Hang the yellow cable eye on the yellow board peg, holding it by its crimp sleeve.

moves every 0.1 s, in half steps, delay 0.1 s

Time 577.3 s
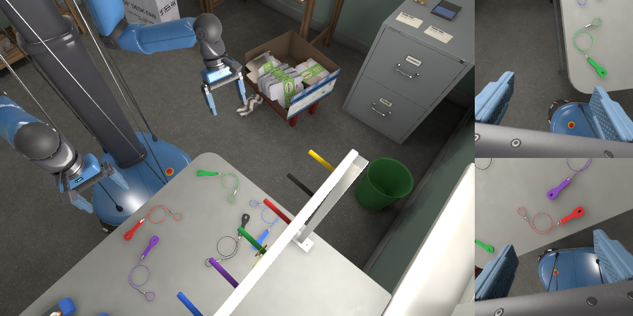C561 R413676319525596486417514446094e335643371 L490676394521591464415499448094e404643439

hold
L499494494501506496500
L499486482503516490500
L498474466507530480500
L500460450511544468500
L500448433512558460500
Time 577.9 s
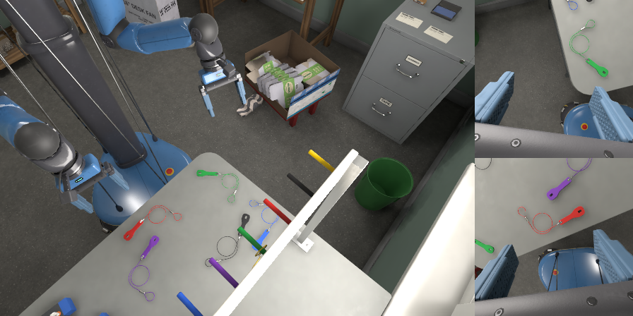C561 R413677319525596486417514446094e335643371 L489671387527589464406515468094e405644440

L498440419516566455500
L497436410517568450500
L499436407516568447500
L500434403518568446500
L500434398518566446500
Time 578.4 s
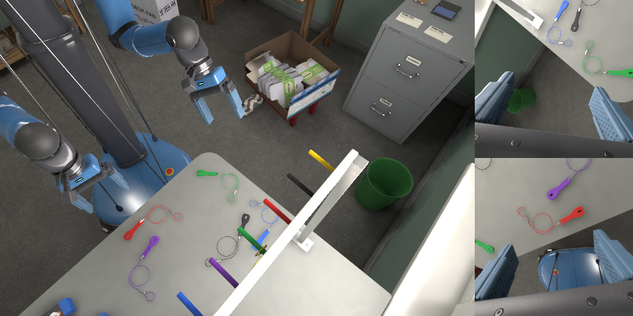C561 R413677319525596486417514446094e335643371 L489653362542579455425558532094e413644438

L500434393522564444500
L499434390523560442500
L502432387524558441500
L500434386528556439500
L501436381531552438500
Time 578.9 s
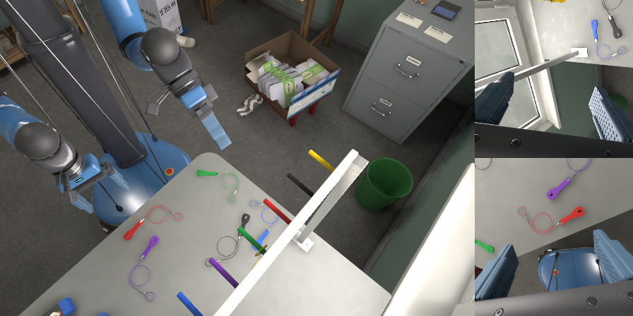C561 R413677319525596486417514446094e335643371 L488635331553563444496568573094e424643421

L504438381532548439500
L504440381535544439500
L505442382540540440500
L505450392538534446500
L505460409534528453500
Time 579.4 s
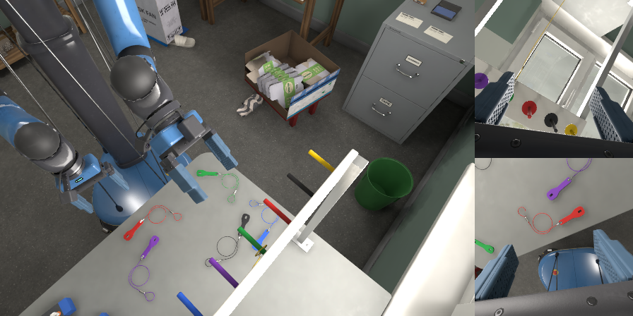C561 R413677318525596486417514446094e335643371 L489618296563549440559520578094e430634396

L504472434528520466500
L503480455519514477500
L503488475512508487500
hold
hold
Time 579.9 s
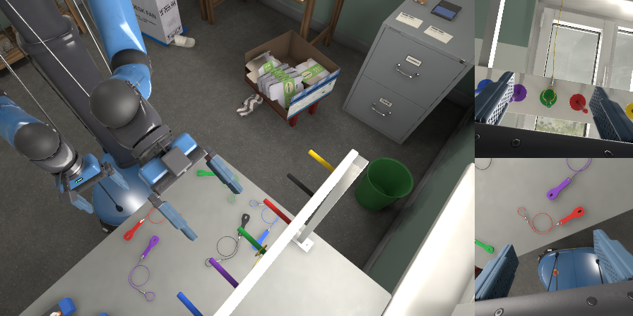C561 R413677319525596486417514446094e335643371 L489614287565547440568500574094e431629387

hold
L503502500500500500466
L513508490
L527514477499500502460
L539520467499500502460
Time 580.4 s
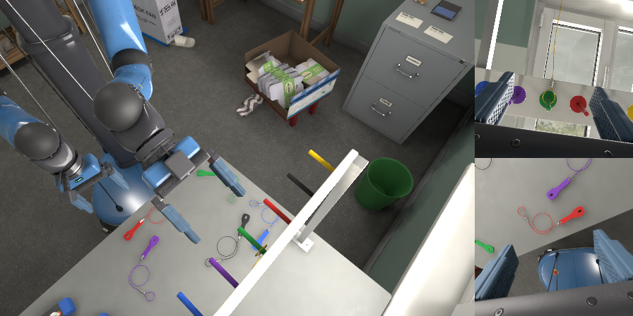C561 R412677319525596486417514446094e335643371 L493617283565547440568500574073e432628385

L547526460500500500460
L542520464498500499461
L534512471
L528506476
L524502478
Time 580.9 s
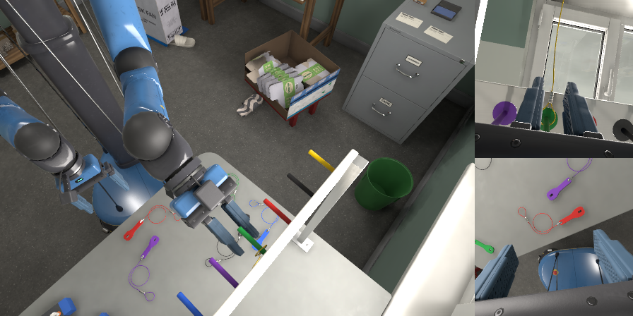C561 R413677319525596486417514446094e335643371 L503621275565547440568500574027e438622380

L521500481
L520500483
L513500490
hold
hold
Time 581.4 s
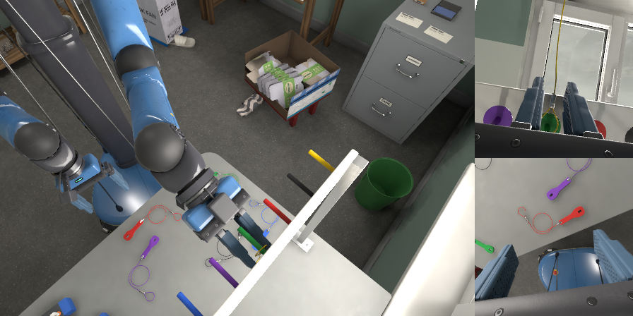C561 R412677319525596486417514446094e335643371 L507621271565547440568500574026e440619377

L501500498500500500474
hold
hold
hold
hold
L501502498
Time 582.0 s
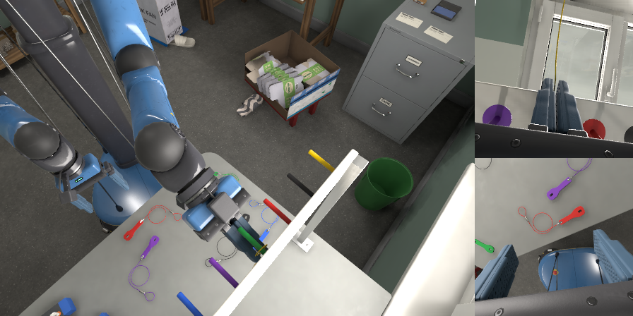C561 R413676319525596486417514446094e335643371 L507621271565547440567500574005e440619377

hold
hold
L499500502502500501500
L495498504
L490496507
L483492513
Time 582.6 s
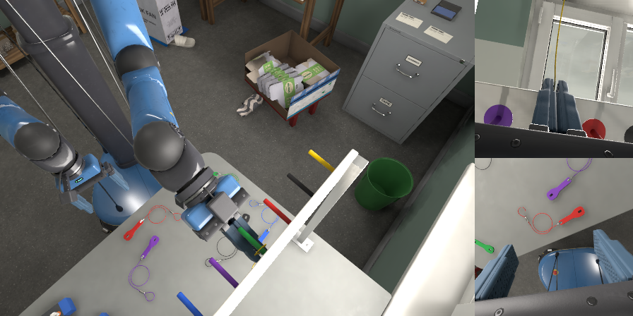C561 R413677318525596486417514446094e335643371 L506621272565548440568500574005e439619377

L480490517
R499498502 L479488519
L479490519
L477494521
L476496522
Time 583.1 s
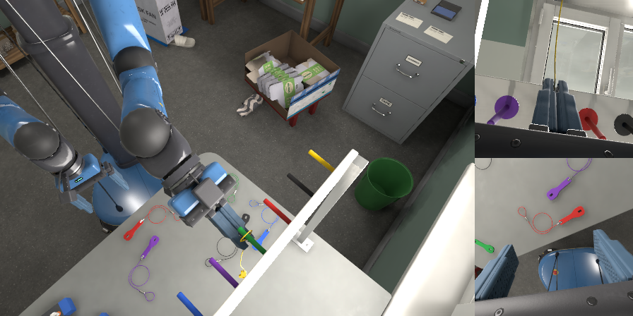C561 R413676319525596486417514446094e335643371 L499618278565547440568500574005e436623381

L479496525
L487494528
L493494532
L504496538
L515498541
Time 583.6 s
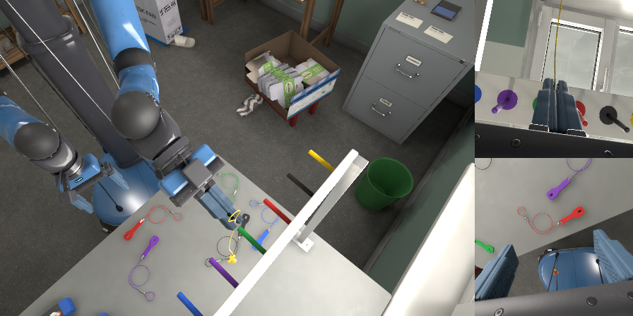C561 R412676319525596486417514446094e335643371 L497617286565547440568500574005e434628386

L527498545
L536498546
L542500548
L545500550
L544498552
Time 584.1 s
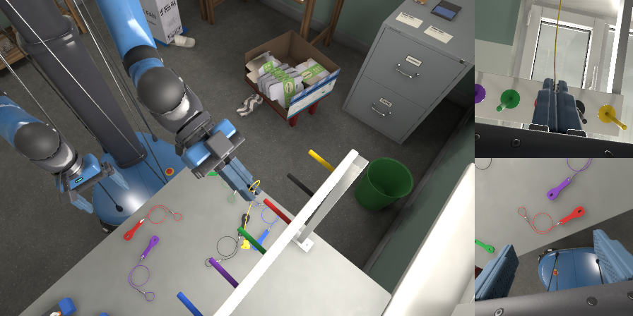C561 R413676319525596486417514446094e335643371 L507617298565547440568500574005e438631394

L544500552
L546500549
L545500543
L543500536
L537500530
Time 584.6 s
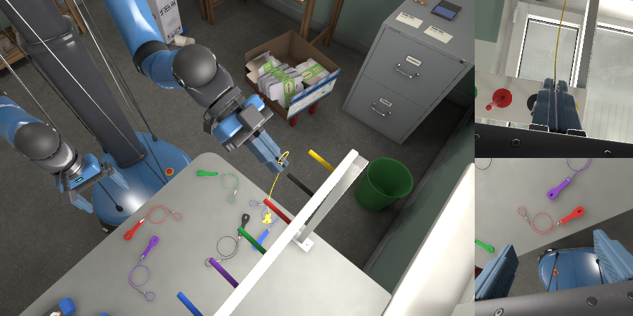C561 R413676319525596486417514446094e335643371 L520617311565547440568500574005e442633400

L529500521
L524500515
L516500509
L509500504
hold
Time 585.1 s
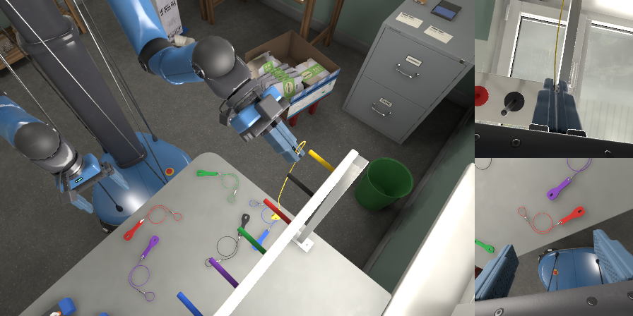C561 R413676319525596486417514446094e335643371 L525617314565547440568500574005e444633401

hold
hold
hold
hold
hold
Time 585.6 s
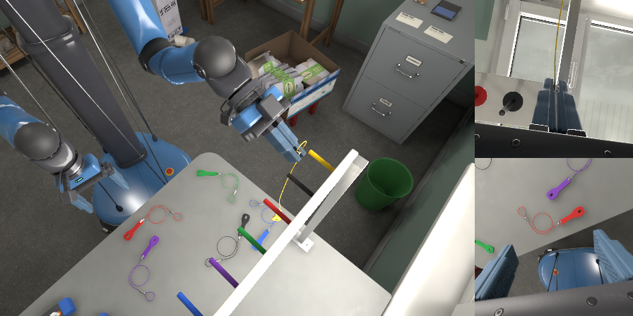C561 R413676319525596486417514446094e335643371 L526617314565547440567500574005e444633401

hold
hold
hold
L508500493
L518502486
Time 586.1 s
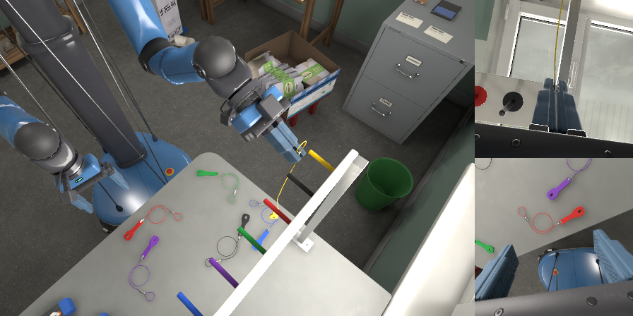C561 R412676319525596486417514446094e335643371 L527618313565547441567500574005e445632401

L520504483
L520504483
L519504484
L516504485
L515504486
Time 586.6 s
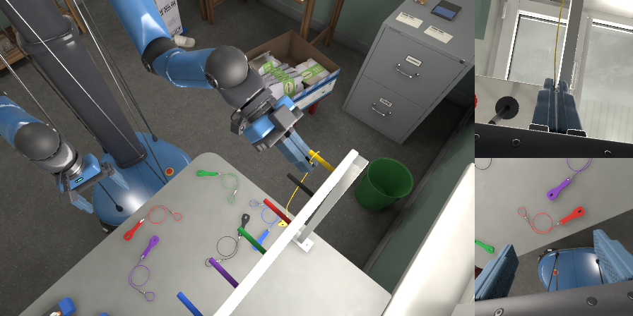C561 R413677319525596486417514446094e335643371 L532619309565547441567500574005e448630397

L515506486
L515506486
L514504488
L508502493
hold
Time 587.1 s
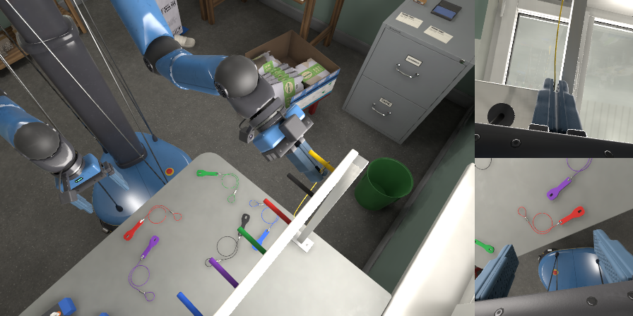C561 R413677319525596486417514446094e335643371 L535621306565547441567500574005e450628395

hold
hold
L500500500
L500500500500500500525
hold
hold
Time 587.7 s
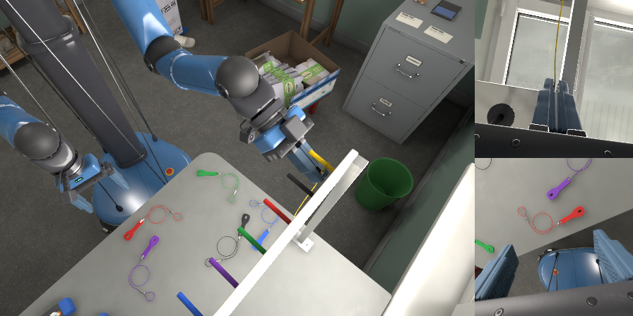C561 R413676319525596486417514446094e335643371 L535620306565547441567500574005e450628395

hold
hold
hold
L498500503
L486500512
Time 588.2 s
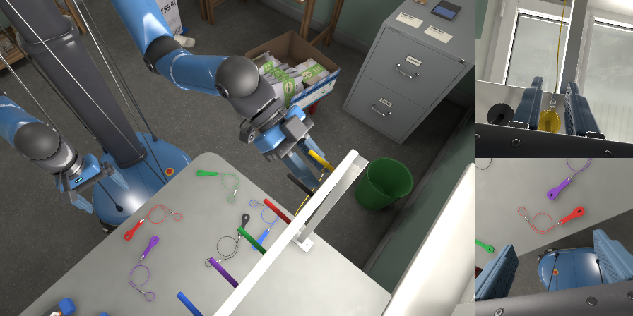C561 R413676319525596486417514446094e335643371 L535620306565547441567500574030e450628395

L472498524500498497505
L461496533
L455492541500500500523
L446484550
L442480552500500500512
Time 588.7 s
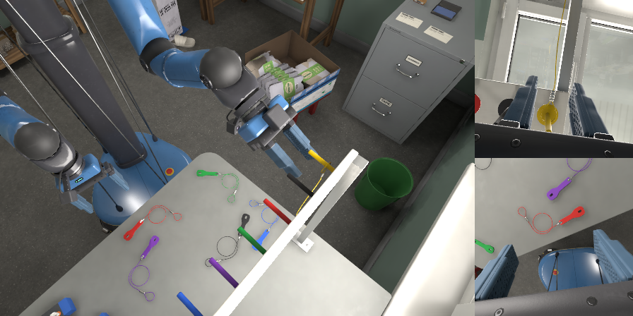C561 R413676319525596486417514446094e335643371 L526619314566547441567500574053e443634403

L454482543
L470488527
L486494512
L496500502
hold
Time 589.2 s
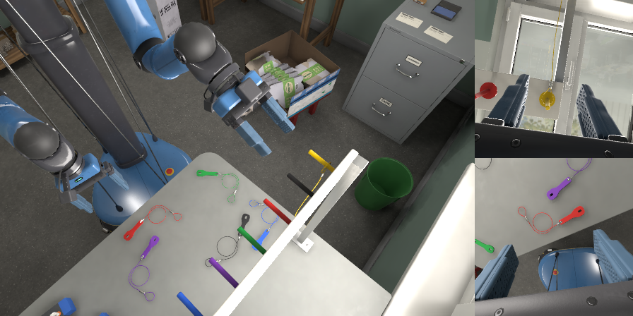C561 R413676319525596486417514446094e335643371 L517616323566547441567500574060e439637407

hold
hold
hold
hold
hold
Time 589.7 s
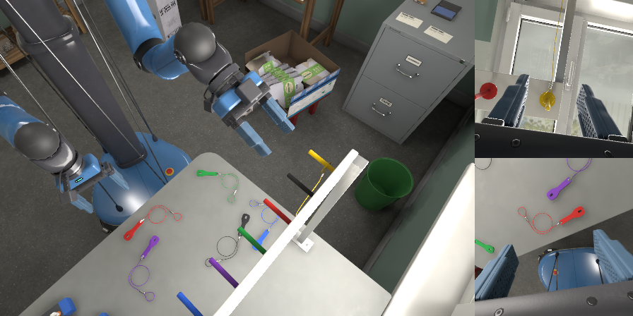C561 R413676319525596486417514446094e335643371 L517616323566547441567500574060e439637407

hold
hold
hold
hold
hold
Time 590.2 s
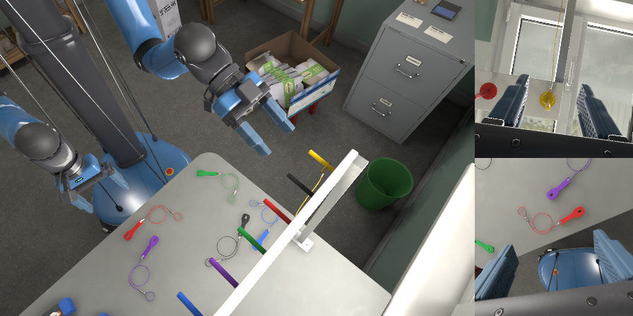C561 R413676319525596486417514446094e335643371 L517616322566547441567500574060e439637407

hold
hold
hold
hold
hold
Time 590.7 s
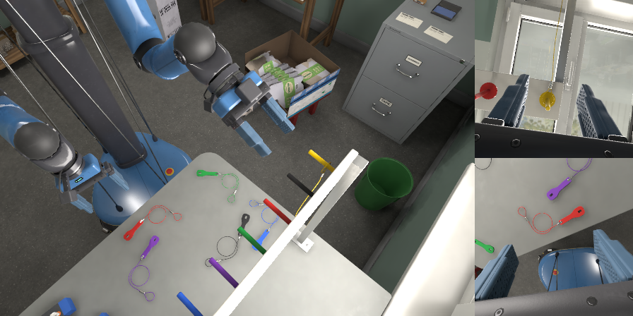C561 R413676319525596486417514446094e335643371 L517616322566547441567500574060e439637407

done
